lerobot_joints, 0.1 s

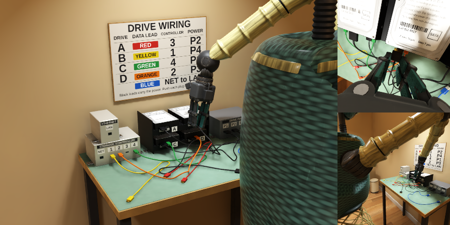R joints 132 32 32 109 -47 -43 45, 708 -148 116, 0 24 -97, -9 -97 -24, 23. Torso joints 596. Base. Camera -493 692 619, 82 -49 -30, -52 -85 -3
{"j1.pos": 131.6, "j2.pos": 31.5, "j3.pos": 31.9, "j4.pos": 109.3, "j5.pos": -47.4, "j6.pos": -42.6, "j7.pos": 45.3, "grip.pos": 21, "t1.pos": 595.8, "forward.pos": 0.0, "left.pos": 0.0, "turn_left.pos": 0.0}

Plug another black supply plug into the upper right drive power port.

{"j1.pos": 131.2, "j2.pos": 31.3, "j3.pos": 31.9, "j4.pos": 108.8, "j5.pos": -47.3, "j6.pos": -42.5, "j7.pos": 45.1, "grip.pos": 13, "t1.pos": 595.8, "forward.pos": 0.1, "left.pos": 0.0, "turn_left.pos": 0.0}
